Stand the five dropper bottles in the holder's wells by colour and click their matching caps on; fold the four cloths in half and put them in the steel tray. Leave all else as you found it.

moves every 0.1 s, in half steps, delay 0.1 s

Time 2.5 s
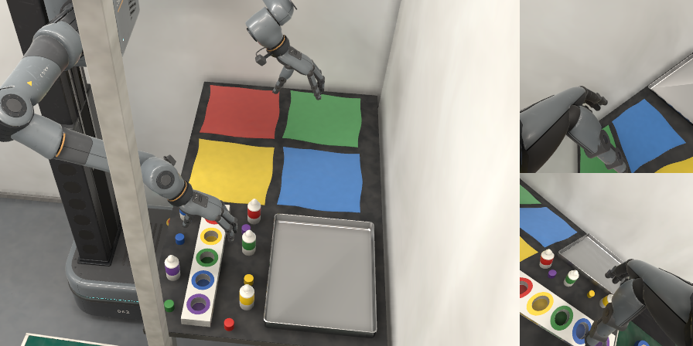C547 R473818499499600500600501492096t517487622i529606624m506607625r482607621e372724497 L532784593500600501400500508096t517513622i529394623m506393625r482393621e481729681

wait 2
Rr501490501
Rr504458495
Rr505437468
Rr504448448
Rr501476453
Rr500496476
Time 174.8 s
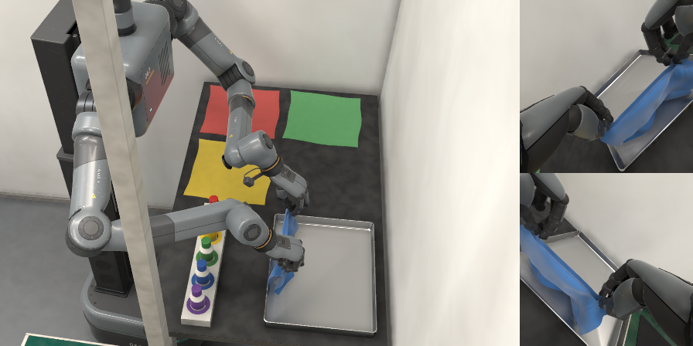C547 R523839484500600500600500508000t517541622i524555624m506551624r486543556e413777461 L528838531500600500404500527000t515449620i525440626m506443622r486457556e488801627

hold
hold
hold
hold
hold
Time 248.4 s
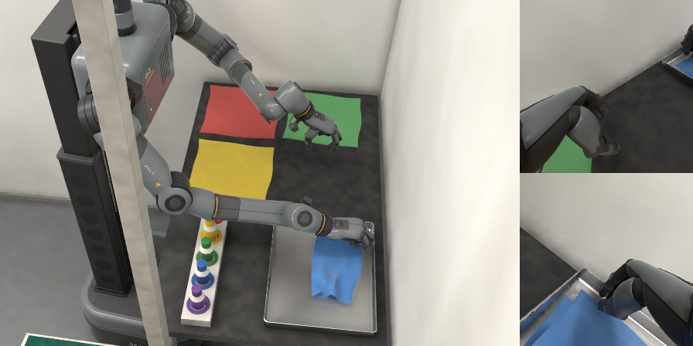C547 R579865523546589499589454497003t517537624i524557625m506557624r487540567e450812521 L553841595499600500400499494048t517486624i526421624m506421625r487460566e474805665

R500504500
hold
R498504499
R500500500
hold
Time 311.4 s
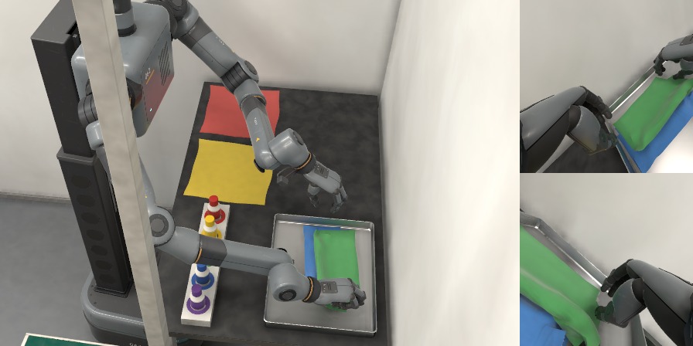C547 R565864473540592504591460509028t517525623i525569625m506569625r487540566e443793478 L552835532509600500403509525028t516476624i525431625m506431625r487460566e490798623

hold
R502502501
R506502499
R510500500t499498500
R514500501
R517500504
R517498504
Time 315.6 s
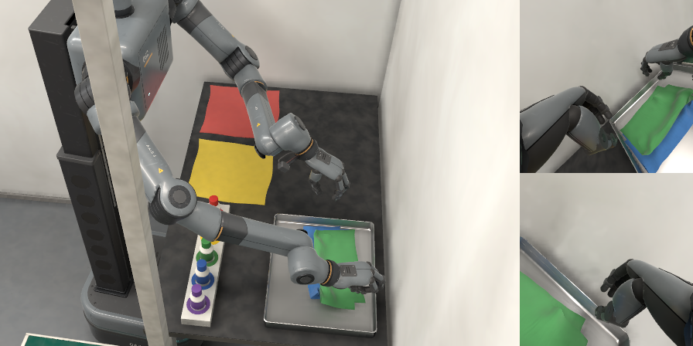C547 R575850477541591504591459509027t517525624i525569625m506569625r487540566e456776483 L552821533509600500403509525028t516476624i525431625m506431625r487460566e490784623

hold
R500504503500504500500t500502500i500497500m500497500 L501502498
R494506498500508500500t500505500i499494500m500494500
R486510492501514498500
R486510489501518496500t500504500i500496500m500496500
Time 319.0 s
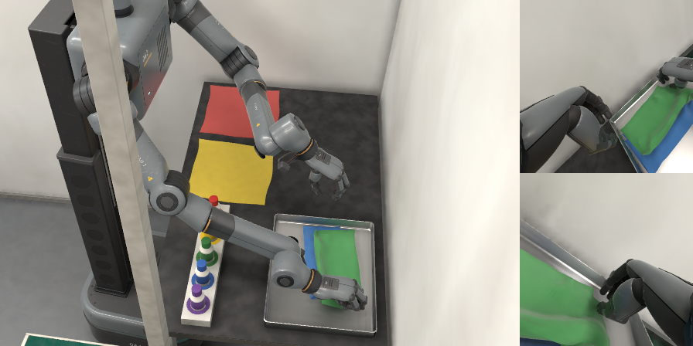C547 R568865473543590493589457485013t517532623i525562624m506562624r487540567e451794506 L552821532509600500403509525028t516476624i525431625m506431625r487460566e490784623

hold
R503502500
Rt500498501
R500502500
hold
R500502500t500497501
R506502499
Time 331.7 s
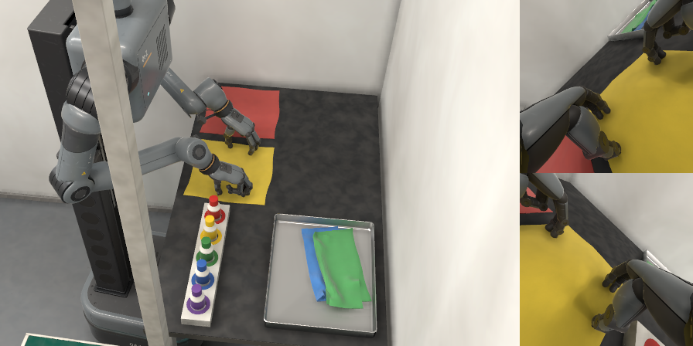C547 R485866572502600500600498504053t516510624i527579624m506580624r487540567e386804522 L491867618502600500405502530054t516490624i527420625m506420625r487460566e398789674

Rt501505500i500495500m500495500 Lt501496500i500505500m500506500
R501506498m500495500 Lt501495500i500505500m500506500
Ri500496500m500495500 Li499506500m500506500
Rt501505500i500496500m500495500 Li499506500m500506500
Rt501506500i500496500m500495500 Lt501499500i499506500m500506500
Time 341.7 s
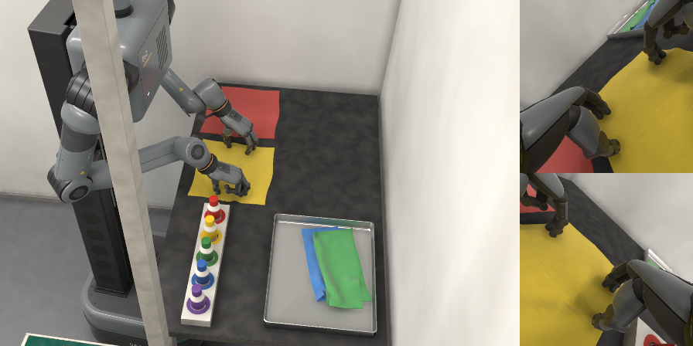C547 R483867572500600500600500504045t516514624i526575625m506578625r487540566e385804523 L490867619501600500405501530042t517481623i526426625m506420625r487460566e398788674

R496510499t501502500i500498500m500498499 Lt500491500i500505500
Rt502514498i500495499m500492498r500500498 L493508502t500493500i500505500
R496508499t502524495i499490497m500486497r500500497 Lt501496499i500505499m500506499
Rt503529493i499487496m500486496 Lt502487496i499512497m500513498r500500497
Rt502523493i499487496m500488496r500500497 Lt502478492i499517495m500517496
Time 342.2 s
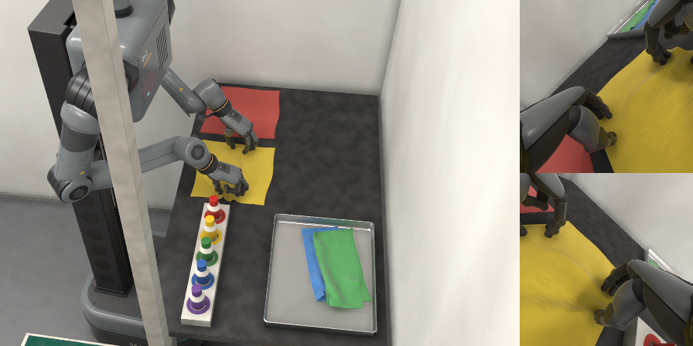C547 R483867572499600500600501505019t517531621i525565624m506567623r487540564e385804523 L490867619500600500405500530028t517471623i525431625m506422624r487460566e398788674

R498506499t501513496i499489498m500491498r500500497 L496508502502500501500t502480493i499517496m500513497r500500497
Lt501486495i499512497m500509498r500500497
R496506499t501509497i499490498m500493499r500500497 L496504502i499508498m500506499r500500497
R500500500500500500500t501510497i499489497m500492498 L500500500500500500500t498516506i501494502m500497504r500500504
Rt501511496i499489497m500492498r500501497 Lt499514506i500496502m500494504
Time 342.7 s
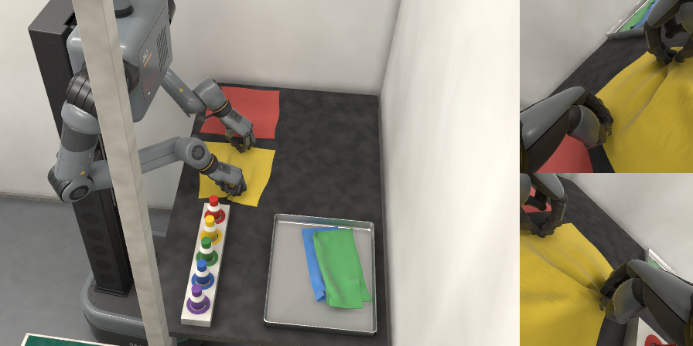C547 R483867572500600500600500505001t518541619i525559623m506559622r487540560e385804523 L490867619500600500405500530000t518453618i524443623m506440621r487460561e397788674

Rt501513495i499488496m500491497 Lt500502502i500502500m500500501r500500503
Rt501514495i499488496m500491497 Lt502484495i499508498m500507498r500500497
Ri499487496r500501499 Lt503478491i499511496m500510496r500500497
Rt501512496i499488497 Lt499511503i501492502m500498502r500500502
Rm500492497r500501499 Li501490502m500495503
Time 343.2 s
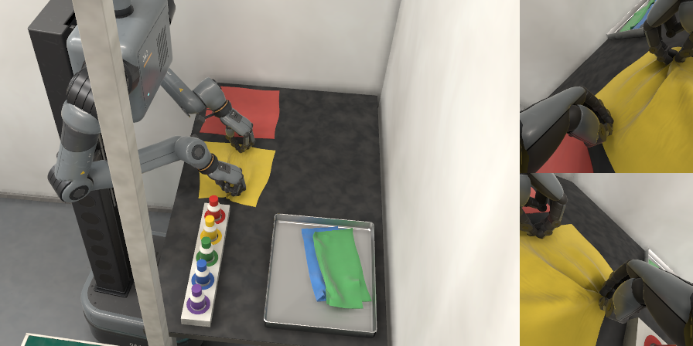C547 R483867572500600500600500505000t518540620i524557624m506557623r487541557e385804523 L490867619500600500405500530000t517454620i524445623m506444621r487460563e397788674

Rt501517494i499486495m500490496r500501499 L500500500t500519503i501485501m500488503
Rt502518493m500489496 L501498498t500519501i502477500m500485501
Rt502519492i499486494m500489495 L501498498t500524500i503473499m500478500
Rt502520492i499485494 L501496498t500527499i502479499m500474499
Rm500489494 L501494498t500516500i501491501m500484500
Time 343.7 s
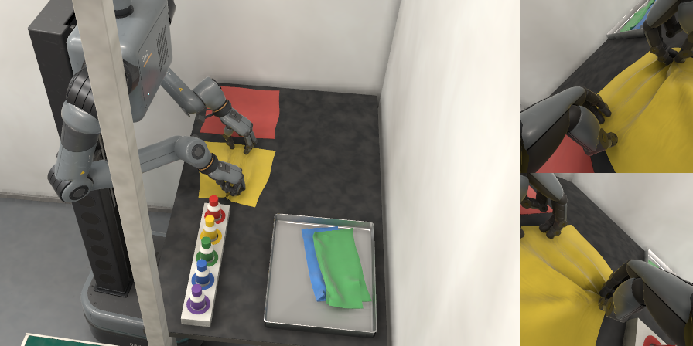C547 R483866572500600500600500505000t518540621i524557625m506556624r486543556e385804523 L489867619500600500405500530047t517483623i527417624m506422624r487460567e397788674

Lt500506500i500500501m500495500
Ri499484494m500488494 L498496499t500499501m500503501
L498496499
L501496498t500498500
Rt502521491 L501496498
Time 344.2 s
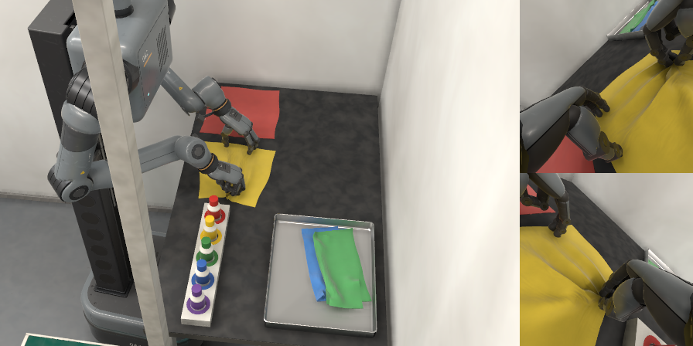C547 R483866572500600500600500505000t518540622i524556625m506556624r486543556e385804523 L489865618500600500405500530063t517494624i527414625m506413624r487460567e397788674

Rm500488494 L500498497
L498500496500500497500
L498500496
L498502496
L500504497
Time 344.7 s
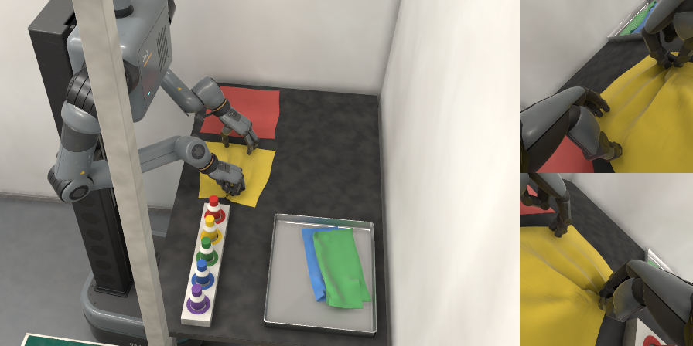C547 R483866572500600500600500505000t518540622i524556625m506556624r486543556e385804523 L489865617502600500405502530062t517492623i527414625m506414625r487460567e396788673

L501504498
L500504500
L500504500
hold
hold
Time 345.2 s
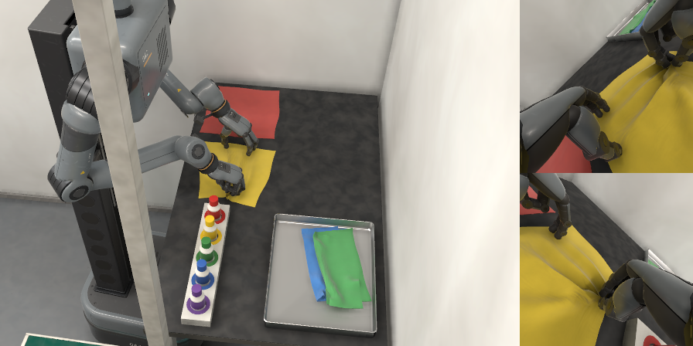C547 R483866572500600500600500505000t518540622i524556625m506556624r486543556e385804523 L489866617501600500405502530062t517492623i527414625m506414625r487460567e396788673

hold
L500504500
L500508500
L503508500
L503508500
L500510500
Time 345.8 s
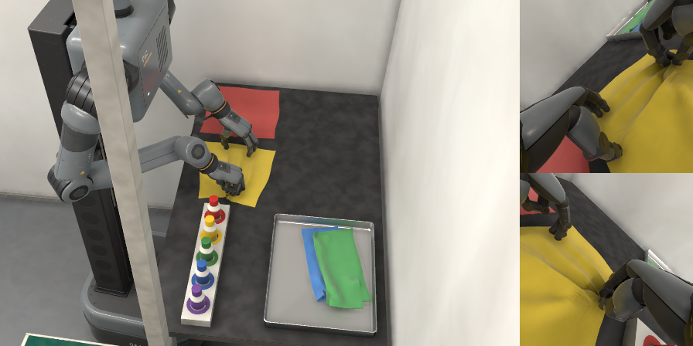C547 R483866572500600500600500505000t518540622i524556625m506556624r486543556e385804523 L489867617502600500405502530063t517494623i527414625m506414625r487460567e396788672

hold
hold
L499508502m500499500
Lt500498501
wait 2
Lt500498500
Lt500499500i500501500
Lt500496500i500503500m500502500r500500499
Lt500494500i500504500m500504500r500500497
L500508503500500500500t500495500
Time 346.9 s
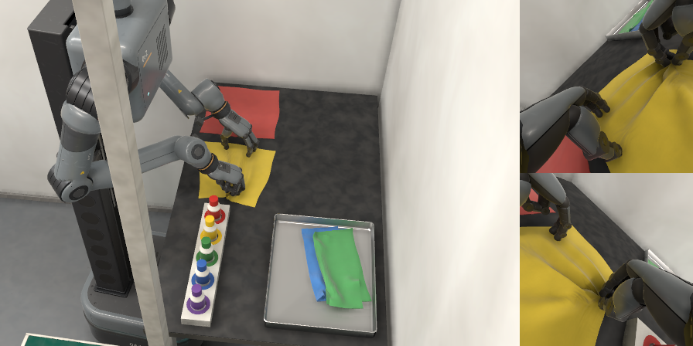C547 R483866572500600500600500505000t518540622i524556625m506556624r486543556e385804523 L489867617501600500405501530061t516493624i527416625m506415624r487460566e397789672

Lr500500497
L502508501502500501500t500497500r500500497
Lm500502500r500499498
Lt500498500
L499508502499500502500r500500501
Li500499500r500500502
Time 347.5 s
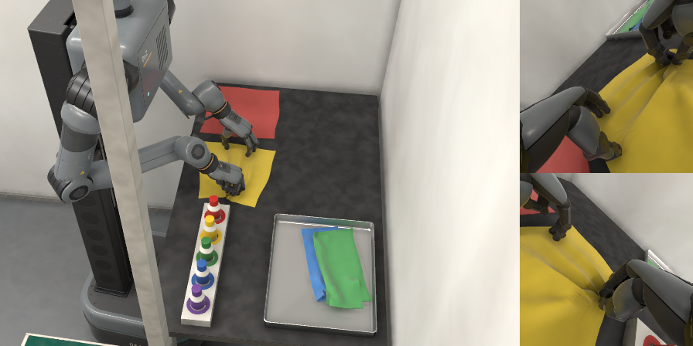C547 R483866572500600500600500505000t518540622i524556625m506556624r486543556e385804523 L489867617501600500405500530059t516492624i527418624m506415624r487459562e397789672

hold
Lt501497500m500502500r500500502
Lt501489500i500504500m500506500r500500501
Lt501479498i499509500m500511499r500500498
Lt502470496i499513499m500515498
Lt502471494i499513498m500515497r500500497
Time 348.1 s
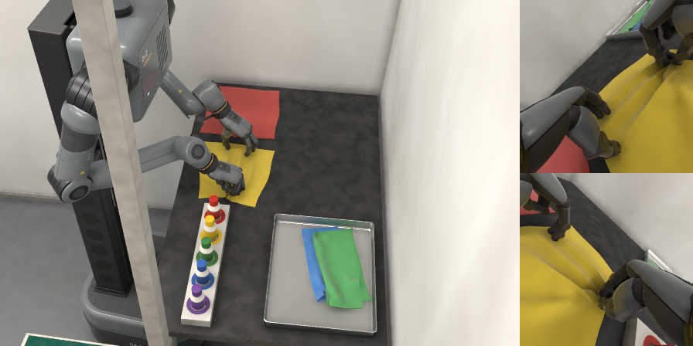C547 R483866572500600500600500505000t518540622i524556625m506556624r486543556e385804523 L489867617500600500405500530038t517479623i526423625m506425623r487459562e397789673

Lt502477494i499516497m500513497r500500497
Lt501487496i499516497m500511498
Lt501492498i499513498m500509499r500500497
R500500500500500500500 L500500500500500500500t498514506i500497502m500496504r500501507
Lt498512506i501493502m500498504
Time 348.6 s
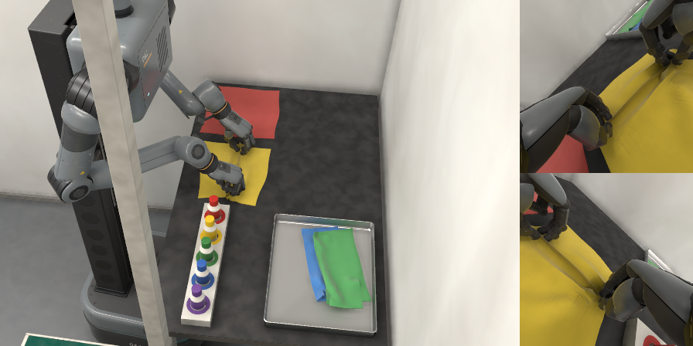C547 R483866572500600500600500505000t518540622i524556625m506555624r486543556e385804523 L489867617501600500405501530003t518458619i525437623m506439622r487460560e397789672

Ri499484494m500488494 Lt498508505m500500503
Lt500499501
Lt500497501m500504501
Rt502523490i499484493m500488494 Lt500496500m500505500
Lt500495500m500506500
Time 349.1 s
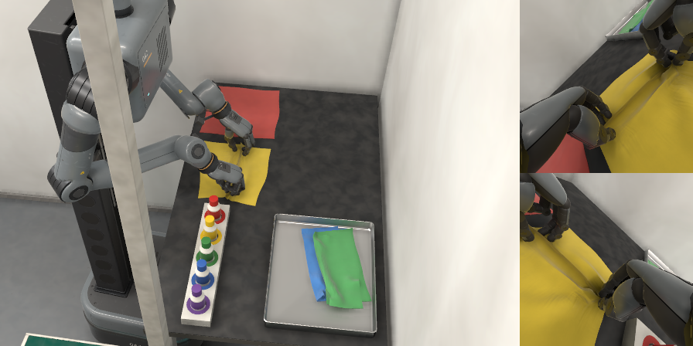C547 R483866572500600500600500505000t518539622i524555625m506555624r486543556e385804523 L490867617501600500405501530013t517464624i526430624m506439625r487460567e397789672

Lt500495500i500499500m500501499
Rm500488494 Lt500496500
Lt500496500
L499506502t500495500
hold
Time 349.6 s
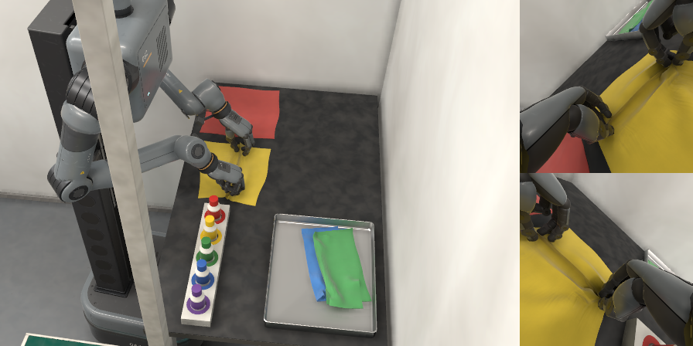C547 R483866572500600500600500505000t518539622i524555625m506555624r486543556e385804523 L489867617501600500405501530007t517459624i526429624m506440624r487460567e397789672

Lt500495499
Lt501488495i500506499m500506498r500500498
Lt503478490i499511498m500510496r500500497
L504504501t504474487i499513497m500513494
Lr500500497
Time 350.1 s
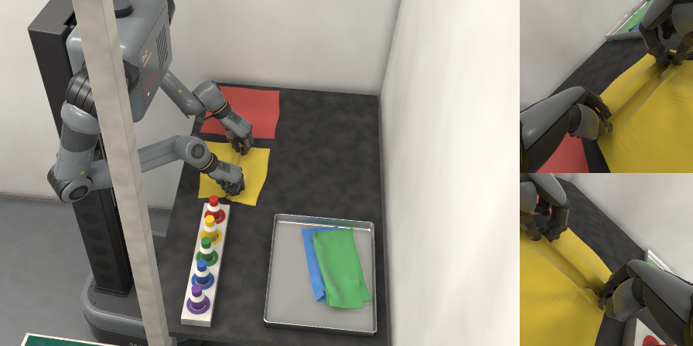C547 R483866572500600500600500505000t518539622i524555625m506555624r486543556e385804523 L489867617500600500405500530000t517452622i525436623m506442624r487460564e397789673

Lr500500497
Lr500500497
Lr500500497
Lr500500497
R502500501 L502498501
